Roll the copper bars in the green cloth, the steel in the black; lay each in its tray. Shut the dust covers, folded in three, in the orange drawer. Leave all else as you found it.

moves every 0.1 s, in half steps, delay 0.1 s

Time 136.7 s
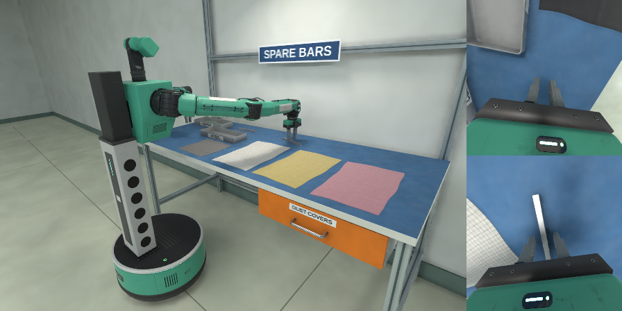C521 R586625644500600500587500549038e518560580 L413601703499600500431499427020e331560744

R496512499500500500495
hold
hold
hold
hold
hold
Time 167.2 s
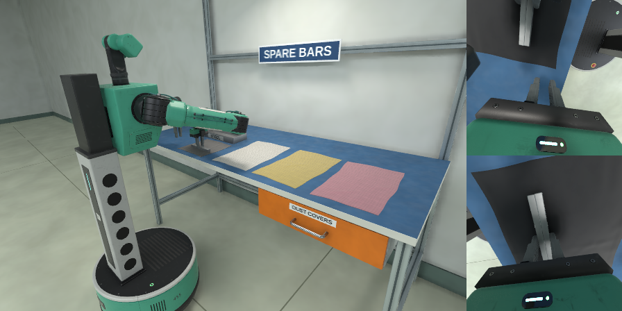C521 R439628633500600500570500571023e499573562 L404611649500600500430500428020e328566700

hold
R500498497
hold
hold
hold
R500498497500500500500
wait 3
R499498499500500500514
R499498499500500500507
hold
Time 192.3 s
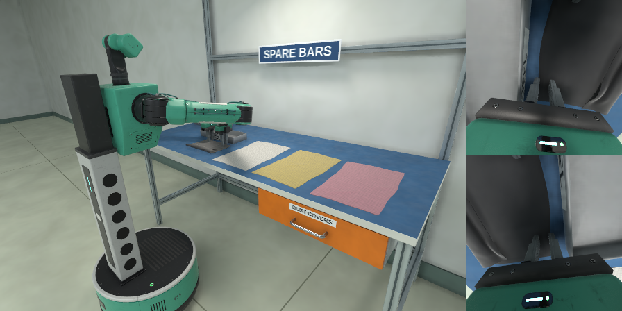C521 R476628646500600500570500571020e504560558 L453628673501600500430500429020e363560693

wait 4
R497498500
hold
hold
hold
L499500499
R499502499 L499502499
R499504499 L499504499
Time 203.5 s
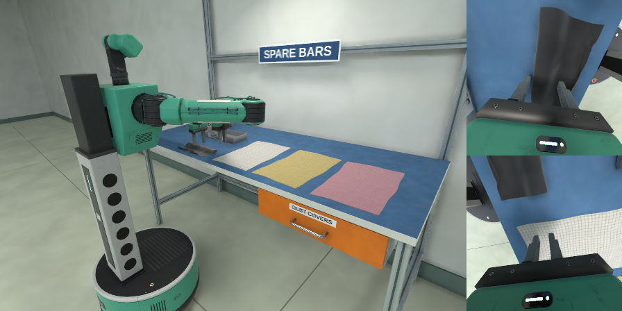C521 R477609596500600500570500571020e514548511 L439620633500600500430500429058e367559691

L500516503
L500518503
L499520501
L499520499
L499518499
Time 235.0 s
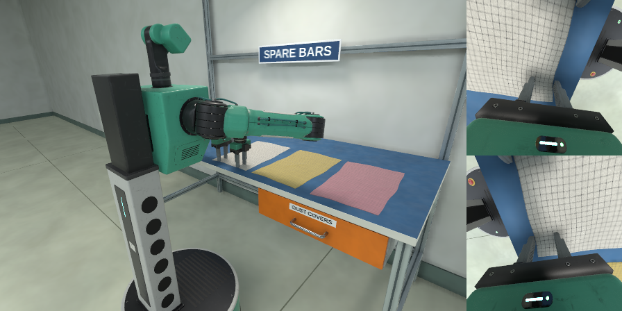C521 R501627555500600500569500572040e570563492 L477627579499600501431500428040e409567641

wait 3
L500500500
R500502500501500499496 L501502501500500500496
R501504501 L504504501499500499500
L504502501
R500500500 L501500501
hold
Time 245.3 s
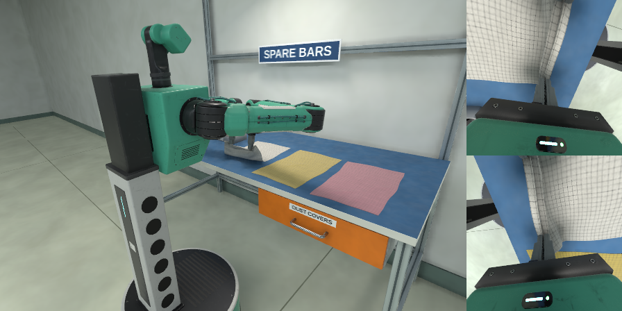C521 R516609570487598486568520571002e569555497 L492609596487598486432481429002e415558642

R534492531496500504500e493492521 L532494533496500504500
R532496530496500504500 L531498531497500503500e524492493
R531502531497500503500 L529502533497500503500
R531510531 L531510531
R531520531501500499500 L529520530501500499500
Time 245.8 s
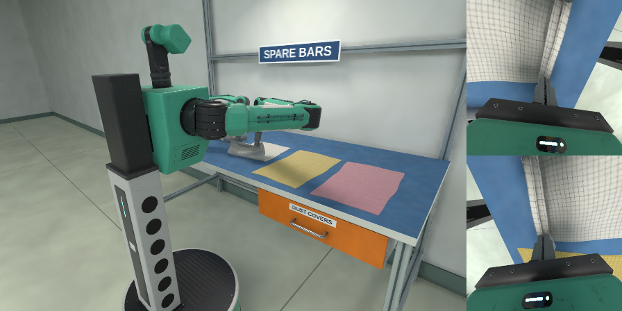C521 R525610580483597482567524570002e567554502 L501609605484597482433476430002e420557640

R531526529503500497500 L528524529
R528526526504500496500 L528526529503500497500
R527528527506500494500 L527528527506500494500
R527530527507500493500 L525530526509500492500
R522534523510500490500 L522532523511500489500
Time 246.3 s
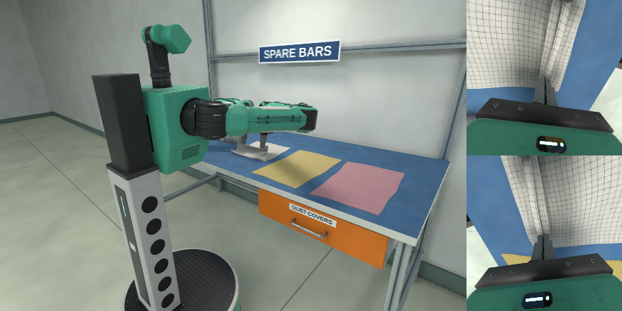C521 R533618588487598486568519571002e565557505 L509617613487598486432481429002e424560638

R518536519513500487500e497506503 L518534519513500487500
R514532511514500486500 L514532514513500487500
R511526509513500487500 L510528510513500487500
R508520509510500490500 L507520507511500489500
R506514506509500492500 L504514504509500492500
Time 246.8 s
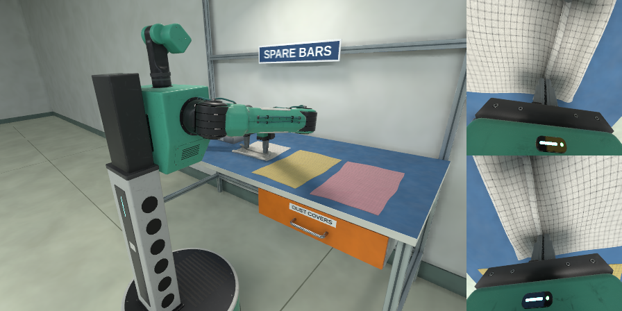C521 R537626592498600497569503573002e565559505 L513625618498600498431497428002e423563638

L500508503
L499504501501500499500
R500498500
hold
hold
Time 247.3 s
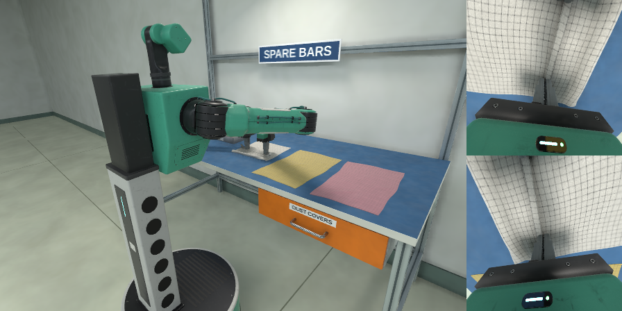C521 R538627593499600500569501573002e565560504 L513626618500600500431500428003e423563638

R500500497501500499514 L499500499500500500506
R500500497501500499507
R499498499
hold
hold
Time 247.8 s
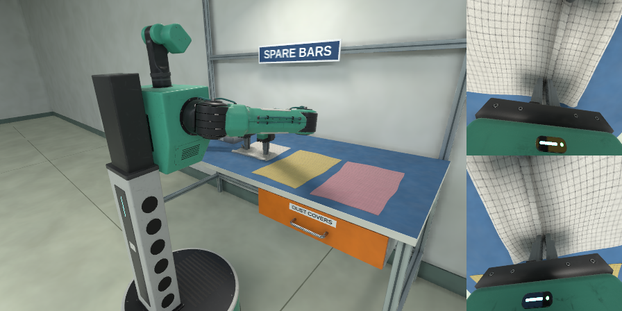C521 R538627593500600500569500573008e565560504 L513627618500600500431500428008e423563638

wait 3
R501496501 L501494501
R504492507500502500500 L504492504501500501500
R508492511 L508494509
R513496513 L514496511e517492495
R514498514 L515498513
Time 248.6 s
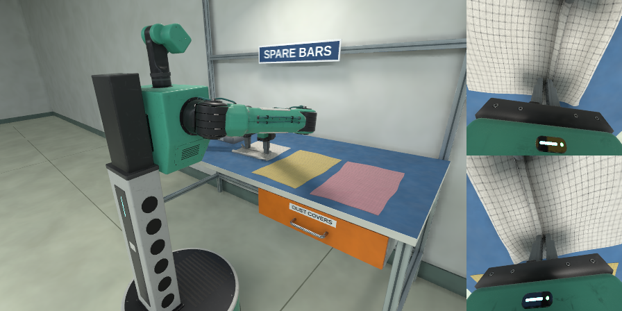C521 R539626595500600500569500572008e565559505 L515626620500600500431500427008e425562637

R515498516 L515498516
R515498516 L517498517
R515498516 L517496517501500499500
R517498514 L515496516
R515498516 L515498516
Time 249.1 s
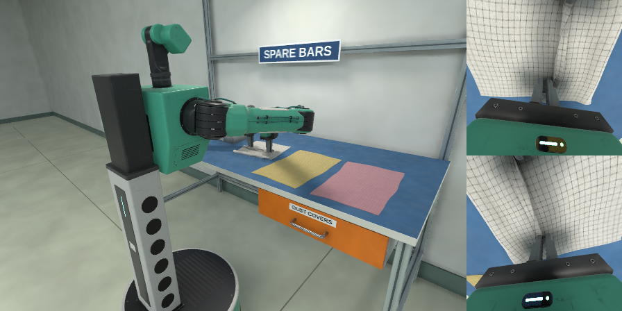C521 R544626599500600500569500572008e563559509 L520626625500600500431500428008e428562636

R515498516 L515500516
R515498516 L515498516
R515498516 L514498514
R513498513 L513498513
R510498510 L511498511
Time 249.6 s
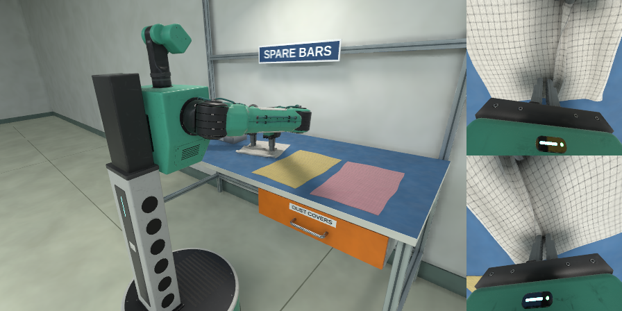C521 R548626604500600500569500572008e561560512 L524626629500600500431500428008e432562634

R508498506 L508498509
R504498501
R500498500
hold
hold
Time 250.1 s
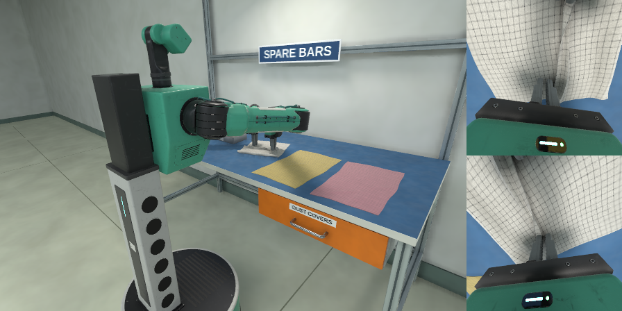C521 R550626606500600500569500572008e560560513 L526626631500600501431500428008e433562633

R506496506500500500506 L506496506500500500506
R513494513500500500516e490490518 L513494513500500500516
R518492519e486490525 L518492519
R524490524500500500512 L522490523500500500512
R527490527 L527488524
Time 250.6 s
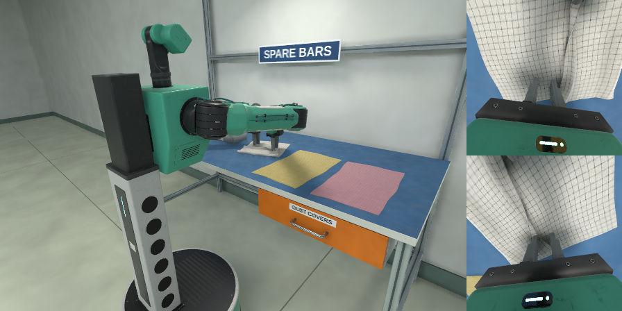C521 R554625610500600499569501572036e558558517 L530624635500600500431500428036e437561631

R528488529 L528490526
R531490529 L528492529
R529496527 L529494530
R527498527 L528498529
R524500524 L524500524
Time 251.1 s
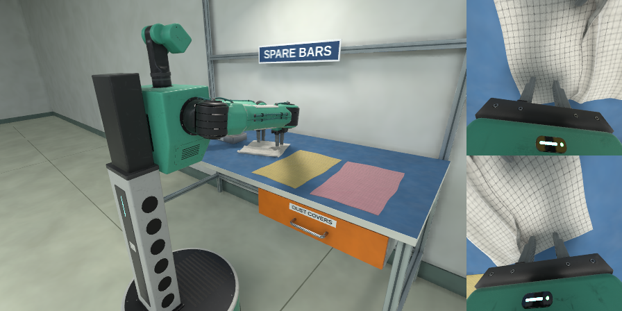C521 R563624619499600499569501572036e550557527 L538623644499600500431499428036e447559624

R517504517 L517504517
R508508509 L510506510
R503504503 L503504503
hold
R497498497
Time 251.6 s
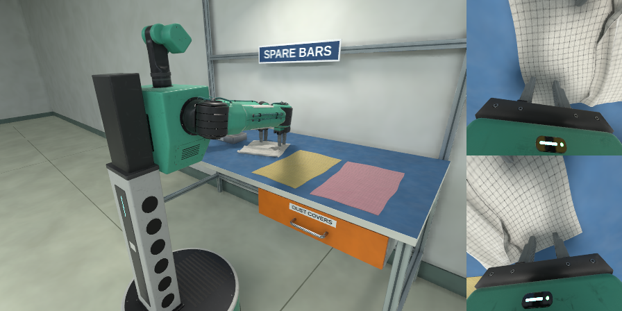C521 R565625622499600499569501572036e546558531 L541625647499600500431500428036e452560620

hold
hold
hold
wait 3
R497486497
R497474497
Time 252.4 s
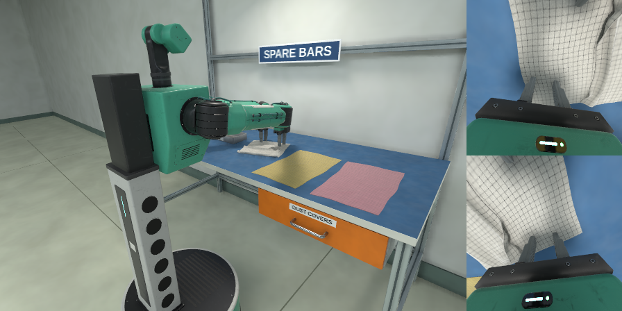C521 R565625622500600500569501572036e547558531 L541625647500600500431500428036e452560621

R496464496
R494460491500498500494
R490464482501492499500
R483474472500488500486e526486472
R478484463500482500500
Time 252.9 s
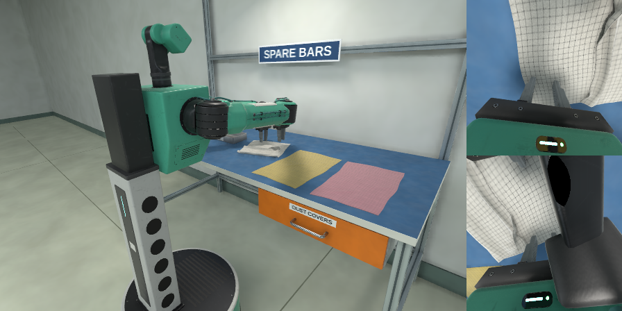C521 R563616618500600500566500575020e552553525 L541625647500600500431500428036e452560621

R475490457500478500491
R474496456500478500500
R474496456500480500495
R475498457500480500500
R476498459499482501500
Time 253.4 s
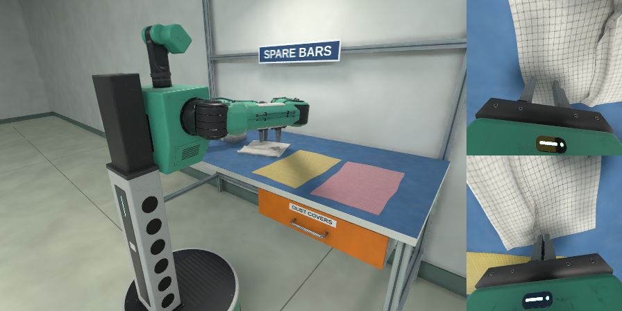C521 R557615607501600501549499587003e561553513 L541625647500600500431500428036e452560621

R476502459499490501500e516500473
R475506460500496500500
R481518466 L496498499
R486534474
R492540489 L497498500
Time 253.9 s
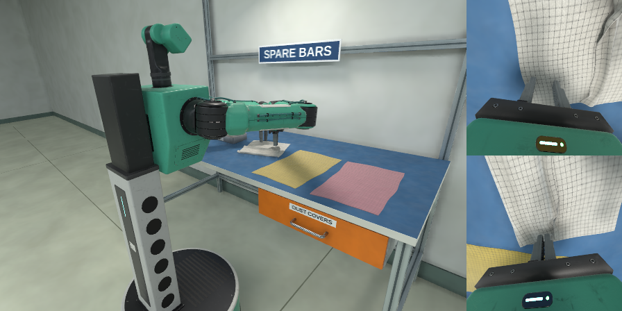C521 R552620597501600500545499590003e566555505 L541625647500600500431500428036e452560621

R497538497
R499530499
R499524499
R499512499
hold
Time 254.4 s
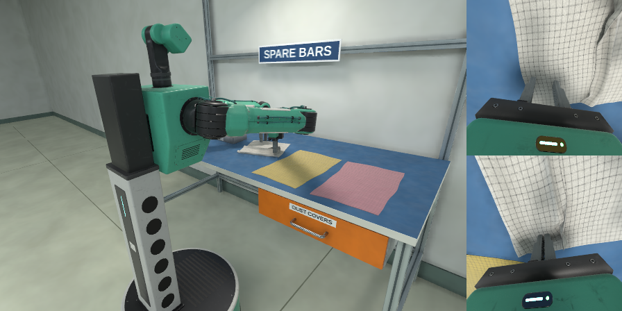C521 R551628597500600500545500590003e565559505 L541625647500600500431500428036e452560621

hold
hold
R499500501504500499500
R499500501509502497500
R499500499
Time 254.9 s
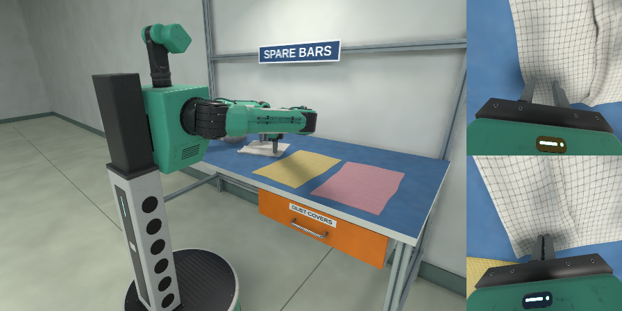C521 R552628597501600503545496589003e565560504 L541625647500600500431500428036e452560621

R499502499501500499500
hold
R497502500
R500502503
R503502506500500500509
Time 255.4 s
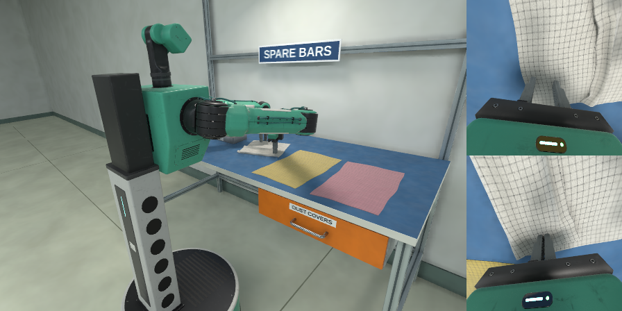C521 R552628598502600504545496589003e565560504 L541625647500600500431500428036e452560621

R503500506
R503502506500500500509
R501502507
R501500507500500500508
R503500509
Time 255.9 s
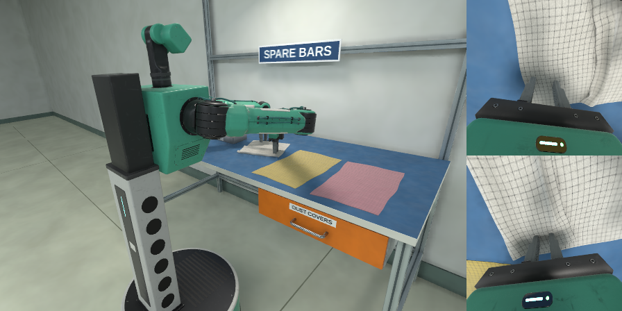C521 R553628600502600504545496589028e564560506 L541625647500600500431500428036e452560621

R503502506501500499508
R503500506
R503500506500500500508
R503502509
R501500507500500500507
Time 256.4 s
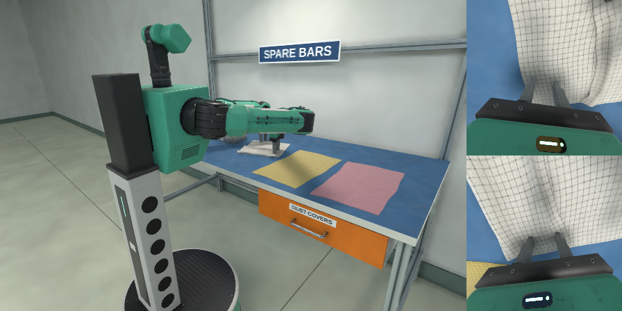C521 R554628602502600503545496589045e563560508 L541625647500600500431500428036e452560621

R503500506
R501500507503500500508
R501500507
R501502507501500499508
R503502509
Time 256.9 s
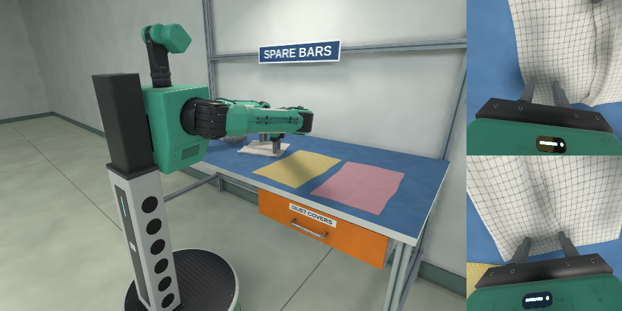C521 R555628604502600504545496589068e562560509 L541625647500600500431500428036e452560621

R503502506500500500508
R501500504
R500500500
hold
hold
R499490499
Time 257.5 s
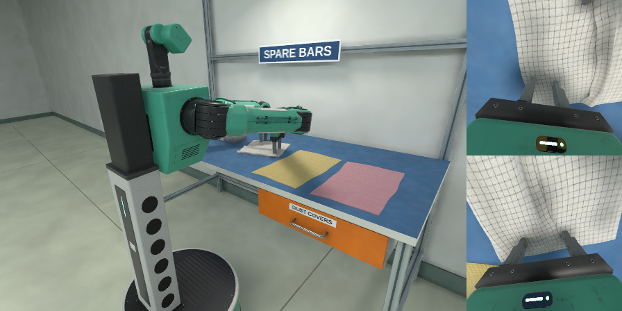C521 R556628605502600504545496589076e562560510 L541625647500600500431500428036e452560621

R500480500501500499494
R501472507500500500500
R506472514499500501483
R511478526
R514488534499498501488
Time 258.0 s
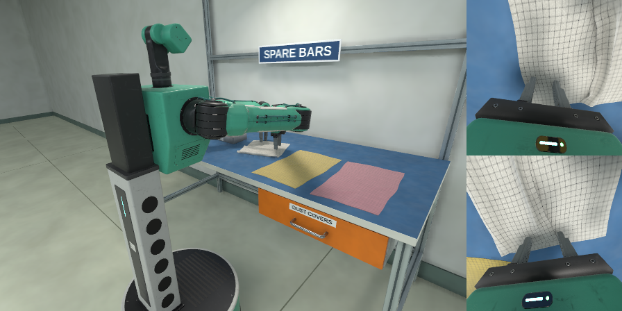C521 R557622609501600503545497589055e560558514 L541625647500600500431500428036e452560621

R514492537497498500500
R514494534497500500493
R512494527
R508494520500500500500
R504494510
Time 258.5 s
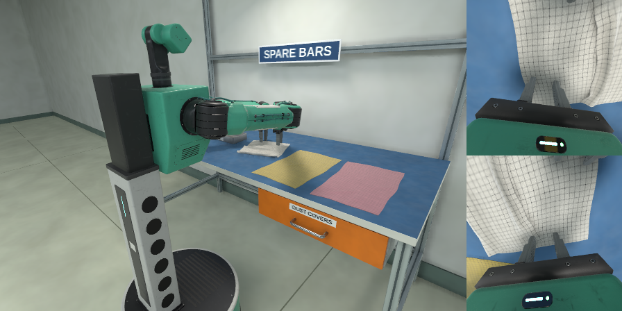C521 R561621618500600501545499589036e553557524 L541625647500600500431500428036e452560621

hold
R499498499500500500500
hold
hold
R497498497 L497498497
R494498494 L494498494 B502500500
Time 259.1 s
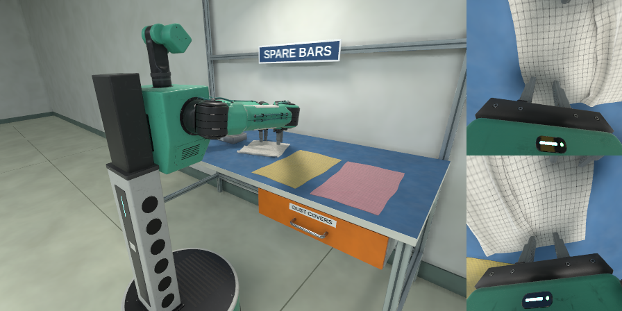C521 R561621618500600501545499589036e553557524 L541625647500600500431500428036e452560621

R493498490 L490498490 B505501500
R490498487 L489498486 B507502499
R487500484 L486500483e490500510 B510502499
R483498480 L483498480e484496513 B512502499
R483498477500498500500 L482498479 B513503499
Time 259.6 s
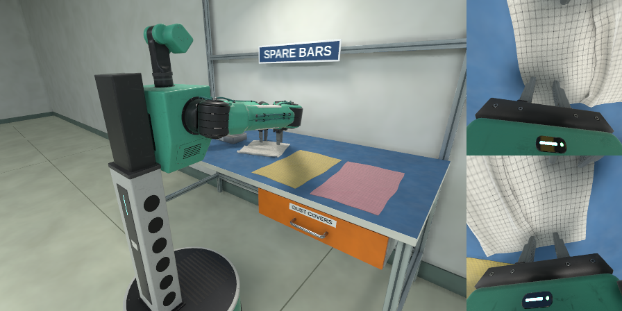C521 R561621618500600501545499589036e558558524 L541625647500600501431500428036e450559628

R483498477e511496486 L482498479 B513503499
R483498480 L482496479 B513502499
R487496482 L485496482500498500500 B511502500
R489498483 L489498483 B509502500
R489498489 L490498490 B506501499
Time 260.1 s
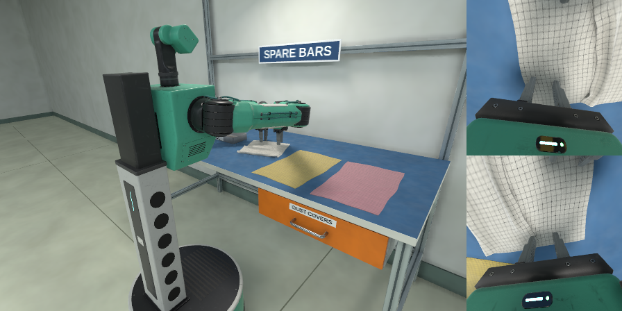C521 R562621618500600501544499590036e565557524 L541625647500600501431500427036e449560637

R494496494 L494498494
hold
L497496497
hold
hold
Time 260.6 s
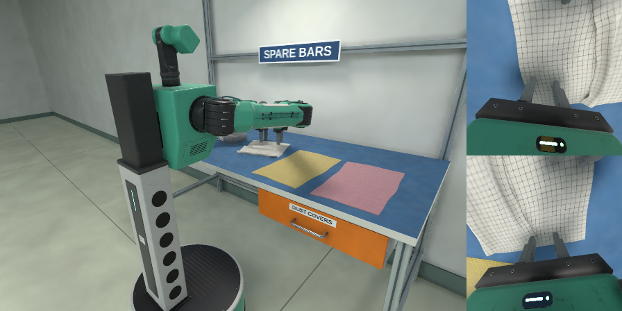C521 R561621618500600501545499590036e566557524 L541625646500600501431500427036e449560638

hold
hold
R500498506 L496496501500496500500
R503498517 L493496504500490500500
R506500525 L489496508500486500500
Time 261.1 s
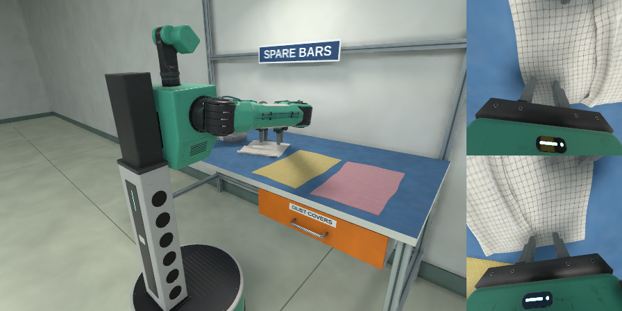C521 R562621619500600501544499590036e565557526 L541625647500600500433500426036e448560639

R507500533 L487496510500484500500
R507498535 L487494510500480500500
R508498537 L487494510500478500500
R508500537 L487494510500478500500
R507502533500500500500 L489496508500480500500
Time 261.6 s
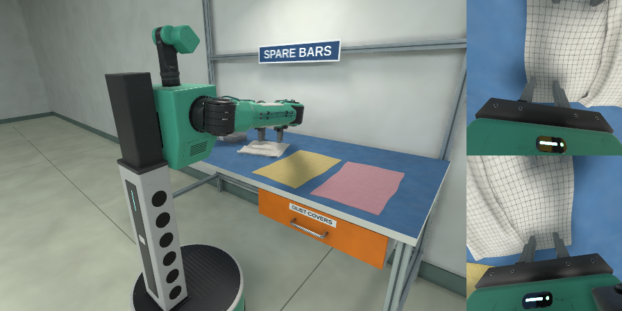C521 R564621629500600500545500590036e556557537 L538624650500600500447500415036e445560640

R507506530 L490498510500486500500
R506510525 L489502511
R504514518 L491504511500498500500
R503512511 L494504508
R501506504
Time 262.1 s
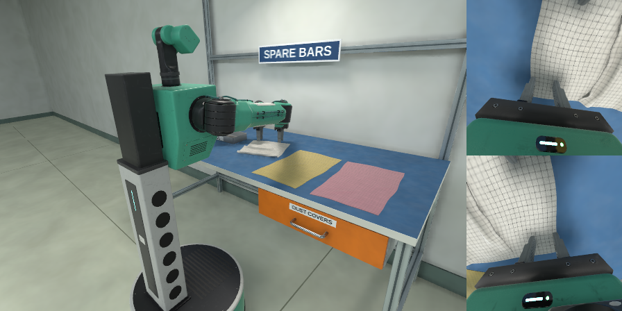C521 R566625637499600500545500590036e547558546 L536624654500600500455500411036e443561641

hold
R499498496
hold
hold
hold
R497498494
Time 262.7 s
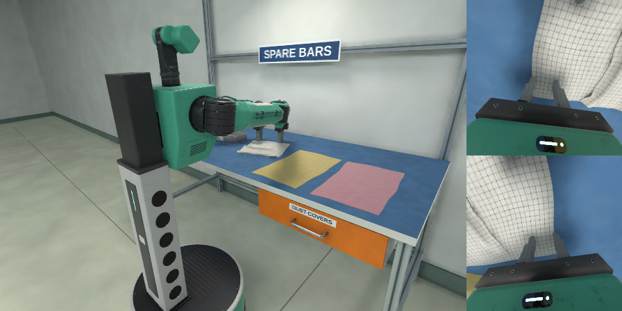C521 R566625637500600500545500590036e546559546 L535625654500600500455500411036e443561641

hold
hold
hold
R499502496499502499500 L500504500
R500508497499502499496 L501510504500500500496
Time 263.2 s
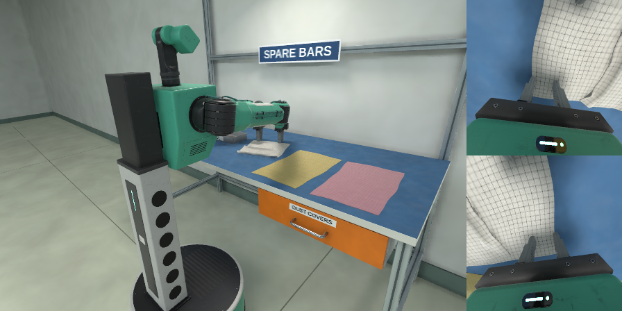C521 R566626637500600500545500589036e546559546 L536625654500600500455500411036e444561641

R500512497 L503512506
R500510497 L501510504
hold
R497498497 L501498499501500499500
hold
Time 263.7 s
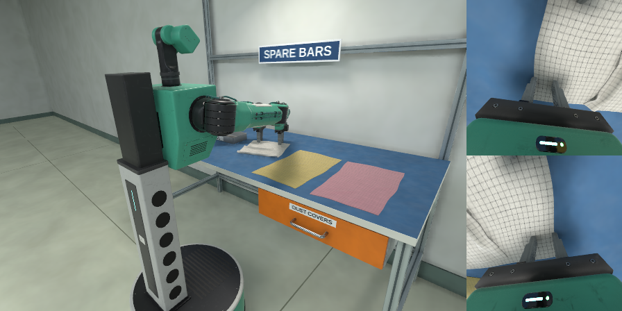C521 R567628637500600500545500589032e544560547 L536628655500600500455500411032e444562640

L499498499
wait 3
R499498496 L499500499
R499502496 L499502499
R499506496 L500506497
R499506496
